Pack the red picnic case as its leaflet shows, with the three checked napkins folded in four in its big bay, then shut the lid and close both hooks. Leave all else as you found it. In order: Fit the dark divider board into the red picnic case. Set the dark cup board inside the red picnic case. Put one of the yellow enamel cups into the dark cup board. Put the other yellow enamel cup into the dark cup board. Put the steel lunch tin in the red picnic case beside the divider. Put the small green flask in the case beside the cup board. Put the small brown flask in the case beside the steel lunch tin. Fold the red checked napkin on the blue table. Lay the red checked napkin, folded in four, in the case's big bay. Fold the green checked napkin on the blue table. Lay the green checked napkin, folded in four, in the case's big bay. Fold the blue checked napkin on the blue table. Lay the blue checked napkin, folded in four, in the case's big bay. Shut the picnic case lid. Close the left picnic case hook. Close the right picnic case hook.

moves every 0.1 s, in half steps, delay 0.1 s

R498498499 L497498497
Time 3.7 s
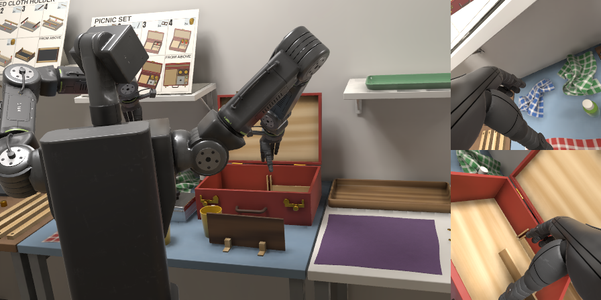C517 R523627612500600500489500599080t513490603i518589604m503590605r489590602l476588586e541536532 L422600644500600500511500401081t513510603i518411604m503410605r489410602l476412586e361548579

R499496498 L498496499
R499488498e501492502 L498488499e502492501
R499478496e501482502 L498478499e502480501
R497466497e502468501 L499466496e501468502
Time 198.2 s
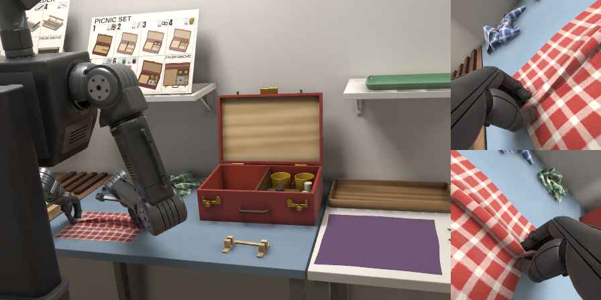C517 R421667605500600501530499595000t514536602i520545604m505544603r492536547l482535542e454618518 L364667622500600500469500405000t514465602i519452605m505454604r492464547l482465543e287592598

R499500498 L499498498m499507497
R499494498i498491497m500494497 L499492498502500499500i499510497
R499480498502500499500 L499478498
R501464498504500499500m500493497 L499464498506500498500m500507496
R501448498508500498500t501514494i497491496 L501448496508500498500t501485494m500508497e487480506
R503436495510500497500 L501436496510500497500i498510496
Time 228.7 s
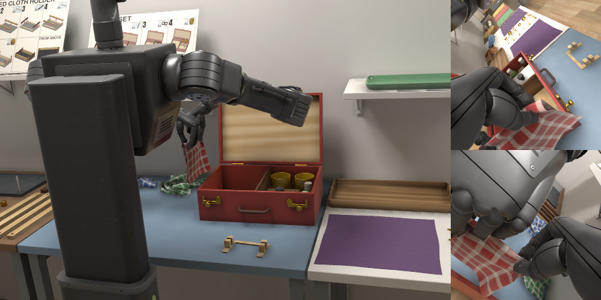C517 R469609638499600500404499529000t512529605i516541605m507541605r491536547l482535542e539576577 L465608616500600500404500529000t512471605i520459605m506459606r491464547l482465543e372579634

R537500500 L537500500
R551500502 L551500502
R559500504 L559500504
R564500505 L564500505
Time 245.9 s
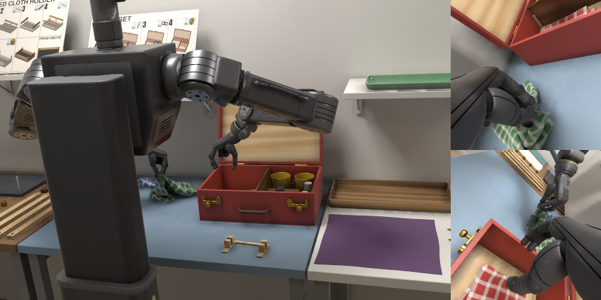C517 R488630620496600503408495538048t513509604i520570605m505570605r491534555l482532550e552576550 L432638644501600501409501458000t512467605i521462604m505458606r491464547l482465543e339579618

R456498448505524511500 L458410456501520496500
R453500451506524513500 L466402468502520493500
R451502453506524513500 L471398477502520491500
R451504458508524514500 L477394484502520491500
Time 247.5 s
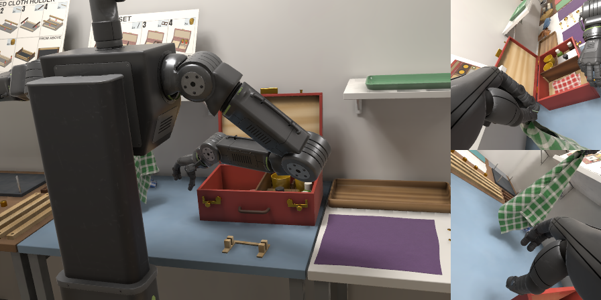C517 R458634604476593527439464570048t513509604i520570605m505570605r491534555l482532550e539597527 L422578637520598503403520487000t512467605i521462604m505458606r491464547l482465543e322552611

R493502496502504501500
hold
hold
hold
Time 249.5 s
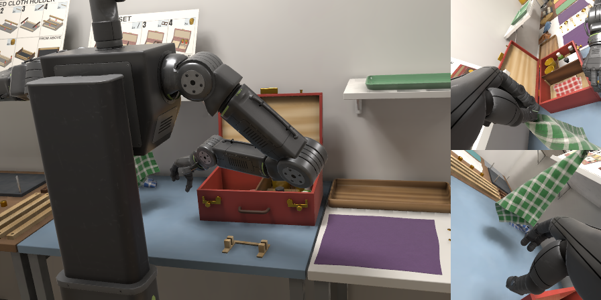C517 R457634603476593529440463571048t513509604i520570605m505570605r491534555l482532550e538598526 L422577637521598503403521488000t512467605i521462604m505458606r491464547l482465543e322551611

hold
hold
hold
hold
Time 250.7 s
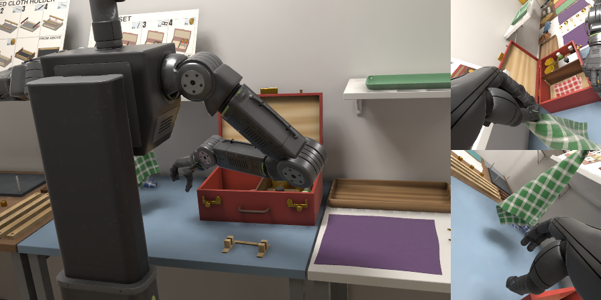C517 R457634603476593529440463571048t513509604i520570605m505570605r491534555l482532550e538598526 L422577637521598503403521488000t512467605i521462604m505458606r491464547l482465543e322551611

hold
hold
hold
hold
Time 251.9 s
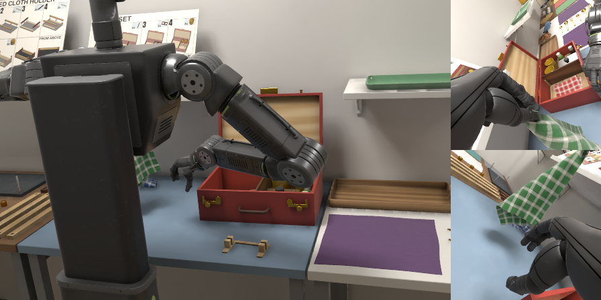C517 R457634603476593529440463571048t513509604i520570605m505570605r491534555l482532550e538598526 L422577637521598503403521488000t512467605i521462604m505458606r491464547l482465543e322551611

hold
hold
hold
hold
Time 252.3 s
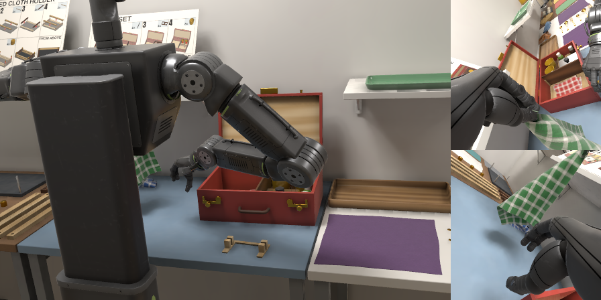C517 R457634603476593529440463571048t513509604i520570605m505570605r491534555l482532550e538598526 L422577637521598503403521488000t512467605i521462604m505458606r491464547l482465543e322551611

hold
hold
hold
hold
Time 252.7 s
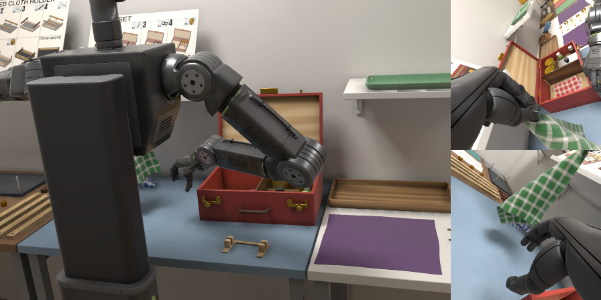C517 R457634603476593529440463571048t513509604i520570605m505570605r491534555l482532550e538598526 L422577637521598503403521488000t512467605i521462604m505458606r491464547l482465543e322551611

hold
hold
hold
hold
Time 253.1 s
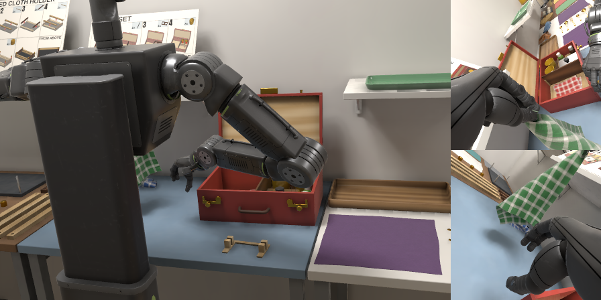C517 R457634603476593529440463571048t513509604i520570605m505570605r491534555l482532550e538598526 L422577637521598503403521488000t512467605i521462604m505458606r491464547l482465543e322551611

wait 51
R499498502499502502500
R497498505498504507500
R497494511493508512500
R494494516491514519500
R491490521487518527500
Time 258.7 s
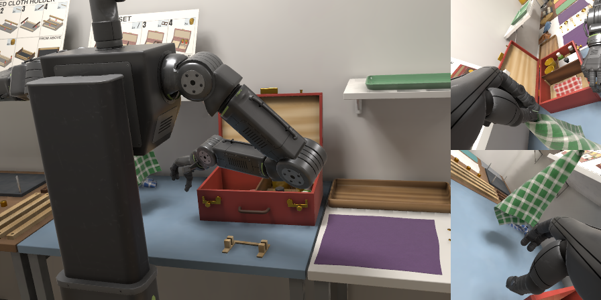C517 R456634605472592527445462574048t513509604i520570605m505570605r491534555l482532550e537599526 L422577637521598503403521488000t512467605i521462604m505458606r491464547l482465543e322551611

R491490526485522529500e483518505
R489488528484524532500
R490490530483524534500
R490490530483526534500
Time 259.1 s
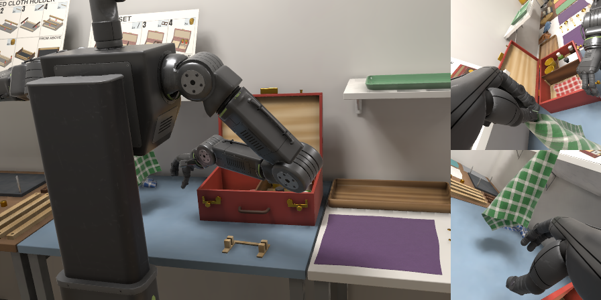C517 R454632609461589523460461583048t513509604i520570605m505570605r491534555l482532550e534602527 L422577637521598503403521488000t512467605i521462604m505458606r491464547l482465543e322551611

R490490530483526534500
R490488530483526534500
R490488530483526534500 L501498496
R489490528483526534500
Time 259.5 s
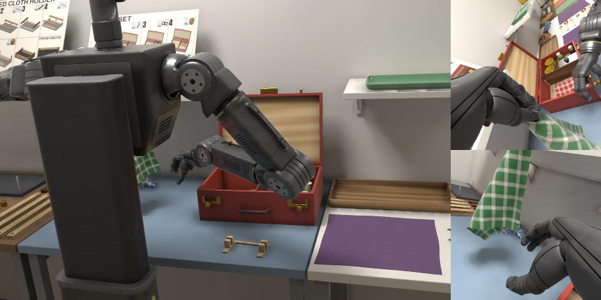C517 R452630614448583521479464591048t513509604i520570605m505570605r491534555l482532550e529607527 L422577637521598503403521488000t512467605i521462604m505458606r491464547l482465543e322551611

R489490528483526534500
R489490528483526536500
R489490528483524536500
R490490530483524534500
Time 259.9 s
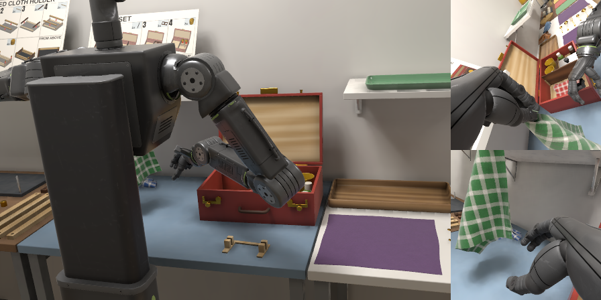C517 R450628619434572522500472596048t513509604i520570605m505570605r491534555l482532550e522611526 L423576637521598503403521488000t512467605i521462604m505458606r491464547l482465543e322551611

R489490528483524534500
R489490528483526534500
R489490528483526534500
R487492529483526534500
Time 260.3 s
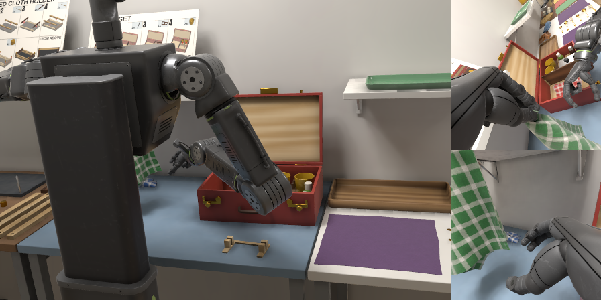C517 R448627624426563524515481597048t513509604i520570605m505570605r491534555l482532550e514615526 L423577637521598503403521488000t512467605i521462604m505458606r491464547l482465543e322551611

R485492529483526534500
R476498534483526534500
R467504538484524532500
R457514539488518524500
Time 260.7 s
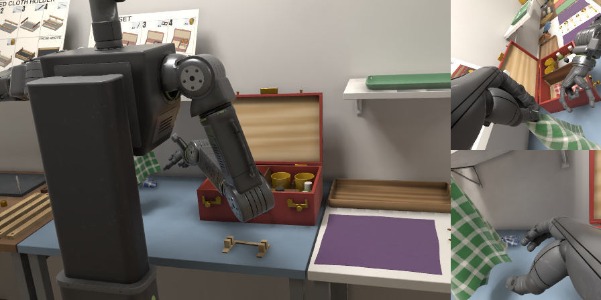C517 R444626629419551529530494595048t513509604i520570605m505570605r491534555l482532550e502619526 L423576637521598503403521488000t512467605i521462604m505458606r491464547l482465543e322551611

R450522537492512515500
R452524530
R457522525
R469516515
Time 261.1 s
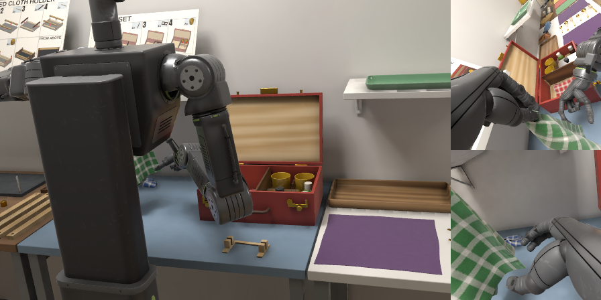C517 R437629635418547531535500594048t513509604i520570605m505570605r491534555l482532550e492621530 L422577637521598503403521488000t512467605i521462604m505458606r491464547l482465543e322551611

R480512510
hold
R496502501
hold
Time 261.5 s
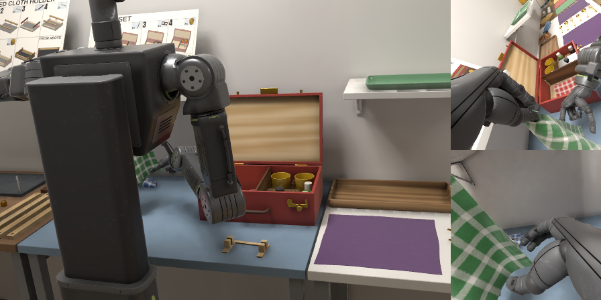C517 R434631636418547531536500593048t513509604i520570605m505570605r491534555l482532550e489622531 L422577637521598503403521488000t512467605i521462604m505458606r491464547l482465543e322551611

hold
hold
hold
hold
R503498497
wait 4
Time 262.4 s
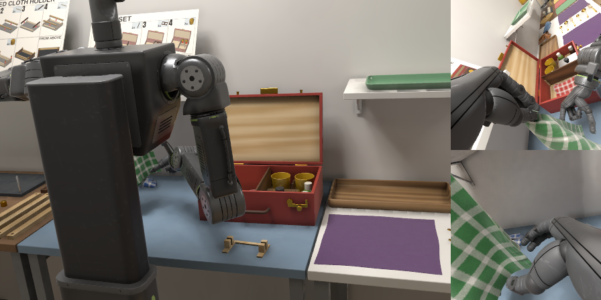C517 R434631636418547531536500593048t513509604i520570605m505570605r491534555l482532550e489622531 L422577637521598503403521488000t512467605i521462604m505458606r491464547l482465543e322551611

Rt500506500i500495500m500495500
hold
Rt500506500i500495500m500495500
Rt500504500i500495500m500495500
Rt500503500m500495500
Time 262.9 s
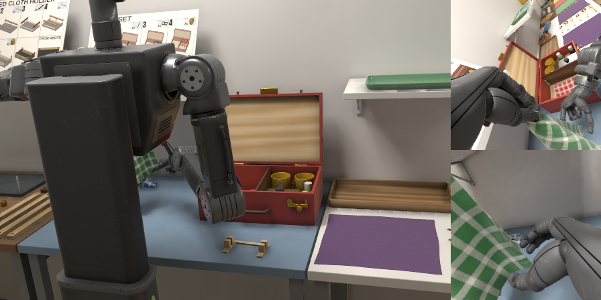C517 R434631636418547531536500593035t513516604i520564605m505563605r491534555l482532550e490622531 L422577637521598503403521488000t512467605i521462604m505458606r491464547l482465543e322551611

Rt500503500i500496500m500495500
Rt500503500i500496500m500495500
Rt500503500i500496500m500495500
Rt500504500i500496500m500495500
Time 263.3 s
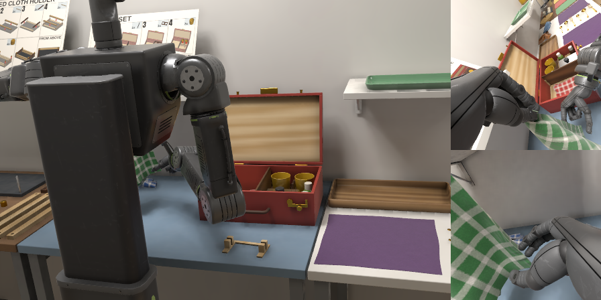C517 R434631636418547531536500593025t513519604i520558605m505556605r491534555l482532550e490622531 L422577637521598503403521488000t512467605i521462604m505458606r491464547l482465543e322551611

Ri500496500m500495500
Rt500504500i500496500m500495500
Rt500504500i500496500m500495500
Rt500504500i500496500m500494500
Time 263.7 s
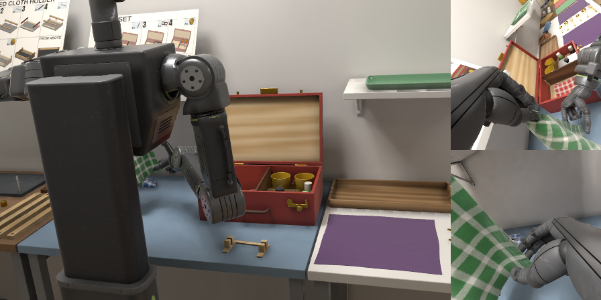C517 R434631636418547531536500593016t513523604i520554605m505551606r491534555l482532550e490622531 L422577637521598503403521488000t512467605i521462604m505458606r491464547l482465543e322551611

Rt500504500i500496500m500494500
Rt500504500i500496500m500494499
Rt500504500i500496500m500495499
Rt500504500i500496500
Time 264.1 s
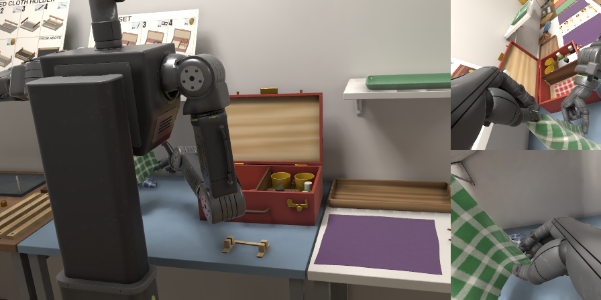C517 R434631636418547531536500593005t513528604i520549605m505544605r491534555l482532550e490622531 L422577637521598503403521488000t512467605i521462604m505458606r491464547l482465543e322551611

Rt499504500i500495500m500498500
Rt499504500i500495500
Rt500504500i500495500m500496500
Rt500505500i500495499
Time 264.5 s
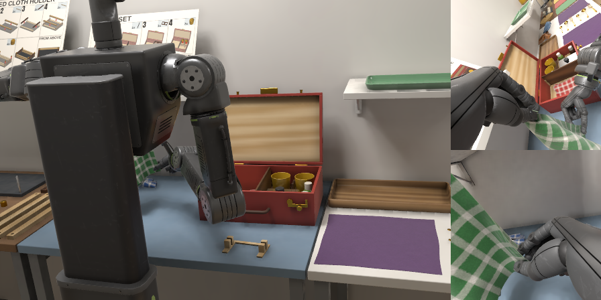C517 R434631636418547531536500593000t513531605i520544606m505542605r491534555l482532550e490622531 L422577637521598503403521488000t512467605i521462604m505458606r491464547l482465543e322551611

Rt500506500i500494499m500496500
hold
Rt501512496i498495498m499493497r500500499
Rt502522492i496492497m498489494r500500497l500501498
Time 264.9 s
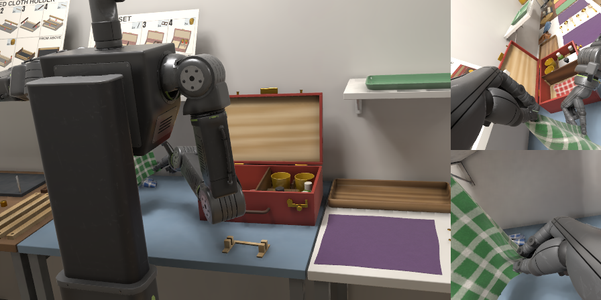C517 R434631636418547531536500593000t513531606i520539605m506541607r491534555l482532550e490622531 L422577637521598503403521488000t512467605i521462604m505458606r491464547l482465543e322551611

Rt503527488i496490495m497486492l501500498
Ri496490495l501500498
Rr500500498l501500498
Rr500500498
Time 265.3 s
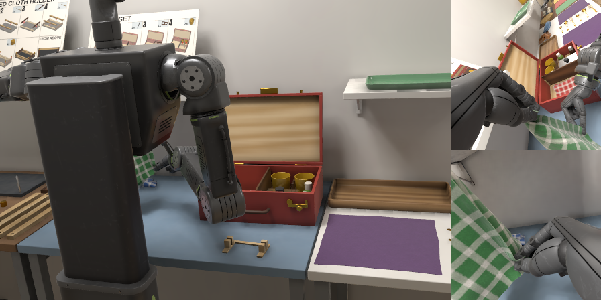C517 R434631636418547531536500593000t513533605i521539604m506540606r491534552l483533547e490622531 L422577637521598503403521488000t512467605i521462604m505458606r491464547l482465543e322551611

Rr500500498l500500498
Ri495491496r500500498l500500498
Rr500500498
Rr500501498l500501498
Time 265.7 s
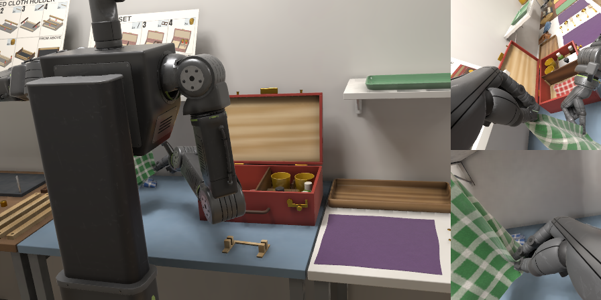C517 R434631636418547531536500593000t512533605i518539605m506540607r492534550l482533545e490621531 L422577637521598503403521488000t512467605i521462604m505458606r491464547l482465543e322551611

Rt503525489i497490495r500501498
hold
Rr500501498l500501499
hold
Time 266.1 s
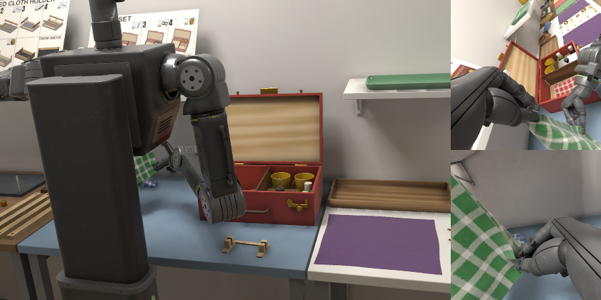C517 R434631636418547531536500593000t513533605i521538604m506540607r492535548l482534543e490621531 L422577637521598503403521488000t512467605i521462604m505458606r491464547l482465543e322551611

Ri495491496
Rr500501500
hold
hold
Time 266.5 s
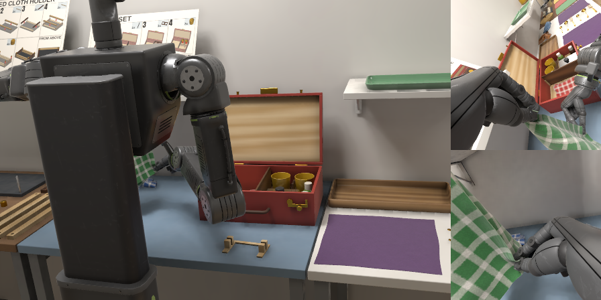C517 R434631636418547531536500593000t512533605i520538604m506540606r492536547l482535543e490621531 L422577637521598503403521488000t512467605i521462604m505458606r491464547l482465543e322551611

hold
hold
hold
hold
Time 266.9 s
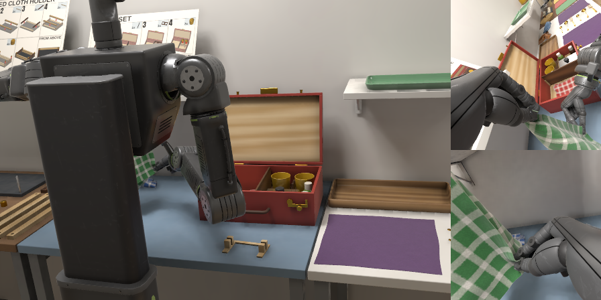C517 R434631636418547531536500593000t512533605i520538604m506540606r492536547l482535543e490621531 L422577637521598503403521488000t512467605i521462604m505458606r491464547l482465543e322551611

R503494497501500498500 L498502499
R507486494504500493500 L494504500500504500500
R512474492508500485500e512500499 L487512504501508502500
R518460489512502478500e516500498 L477516507501512502500
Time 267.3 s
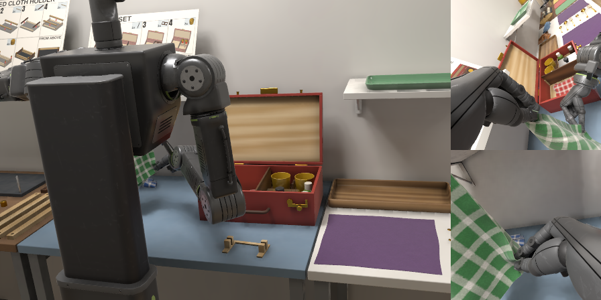C517 R435630636419549532536497593000t512533605i520538604m506540606r492536547l482535543e490621531 L421577637521598502403521490000t512467605i521462604m505458606r491464547l482465543e321551611

R523446487514502469500e514500498 L470522511501516504500e489494484
R527436484517502464500 L462528513501520504500
R529430484518502460500 L460530513501522504500
R529428484520502459500 L458532514501524504500
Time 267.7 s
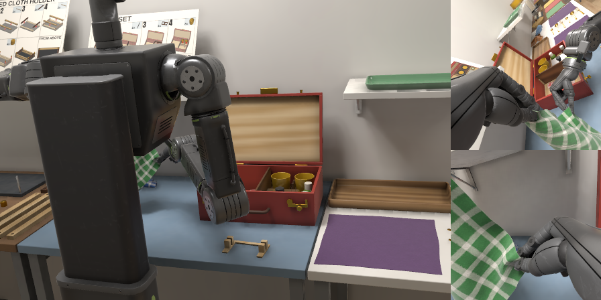C517 R439621634429560537535484592000t512533605i520538604m506540606r492536547l482535543e492621530 L416581639519598501402519499000t512467605i521462604m505458606r491464547l482465543e319551608

R531428483521502457500 L458532514499524504500
R531430483521500457500 L458532514499524504500
R530430481521500457500 L458530514501524504500
R528428482520500459500 L458530514501524504500
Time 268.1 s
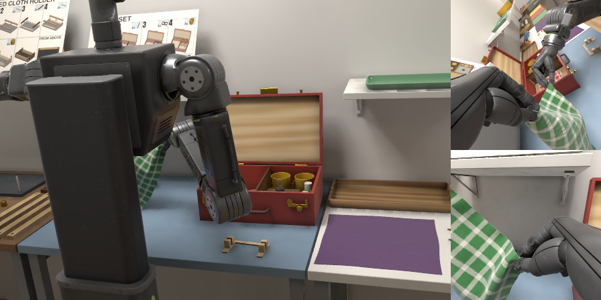C517 R444611632445570545529466590000t512533605i520538604m506540606r492536547l482535543e494621531 L409587642517598498402517512000t512467605i521462604m505458606r491464547l482465543e318551607

R528430482520502459500 L456530514501522504500
R528430482520502459500 L456532514501522504500
R527436484518502460500 L460530513501520504500
R525442485517502464500 L466526512501520504500
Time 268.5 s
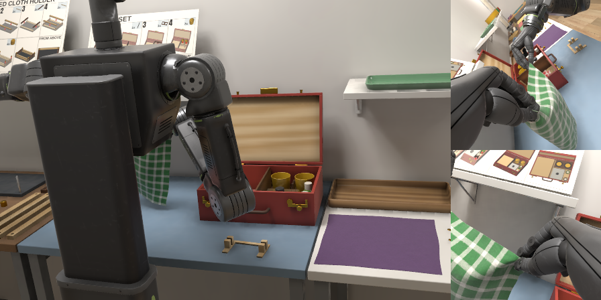C517 R449600630461576552521452585000t512533605i520538604m506540606r492536547l482535543e496621534 L402592644516599497404516523000t512467605i521462604m505458606r491464547l482465543e318552606

R520456488513500473500 L473520508501516504500
R514468490509500481500 L483512505
L490506501501506504500
hold
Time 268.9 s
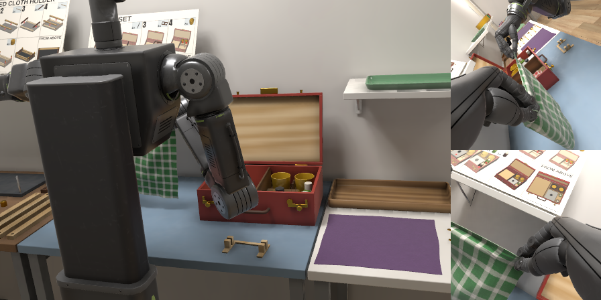C517 R451595629471577557515445582000t513533605i520539604m506540607r492536547l482535543e497621537 L399594646514599496406515530000t512466605i521462604m505458607r491464547l482465543e318553606

R503496497501500498500 L498500499
R503498497
L500498500500500500500
hold
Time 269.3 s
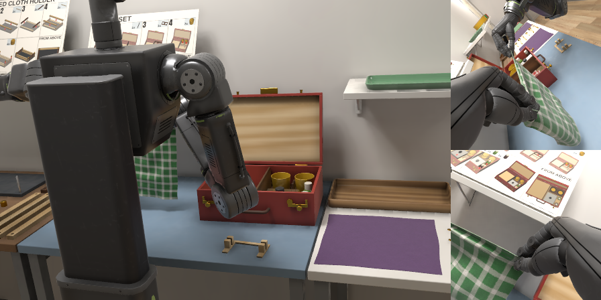C517 R451594629472577557514444582000t513533605i520539604m506540607r492536547l482535543e497621538 L399595646513599496406514531000t512466605i521462604m505457607r491464547l482465543e319553607

L499498498
hold
hold
hold
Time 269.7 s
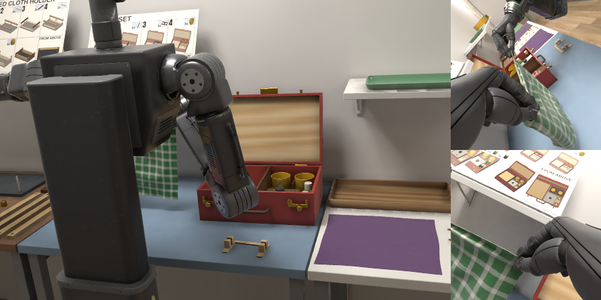C517 R451594629472577557514444582000t513533605i520539604m506540607r492536547l482535543e497621538 L399594646514599496406514531000t512466605i521462604m505457607r491464547l482465543e319553607

hold
hold
hold
hold
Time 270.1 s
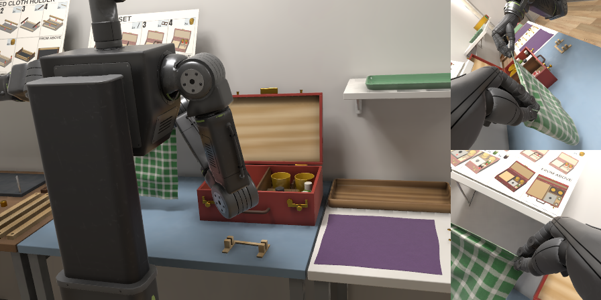C517 R451594629472577557514444582000t513533605i520539604m506540607r492536547l482535543e497621538 L399594646514599496406514531000t512466605i521462604m505457607r491464547l482465543e319553607

hold
hold
hold
hold
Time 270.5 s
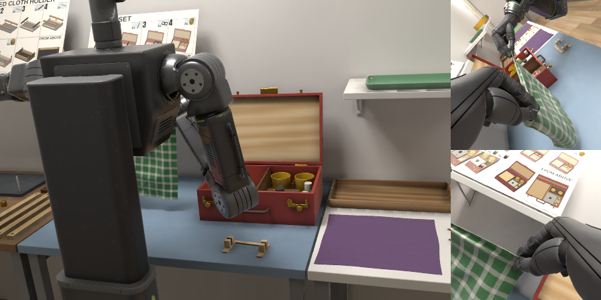C517 R451594629472577557514444582000t513533605i520539604m506540607r492536547l482535543e497621538 L399594646514599496406514531000t512466605i521462604m505457607r491464547l482465543e319553607

hold
hold
hold
hold
